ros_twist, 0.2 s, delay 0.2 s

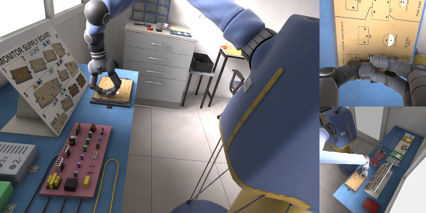R 676 -223 36, -22 -4 -97, -96 -14 23, 0, tips 0 -8 157, 15 7 159, -15 6 160. Camera 427 577 531, 0 -84 -53, -98 -11 17

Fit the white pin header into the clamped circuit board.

twist: {linear: {x: -0.044, y: 0.180, z: 0.067}, angular: {x: 0.05, y: -0.16, z: 0.00}}
gripper: {position: 0.006}
thumb: {thumb_x: 0.000, thumb_y: -0.011, thumb_z: 0.005}
index: {index_x: 0.000, index_y: 0.010, index_z: 0.005}
middle: {middle_x: 0.000, middle_y: 0.010, middle_z: 0.005}
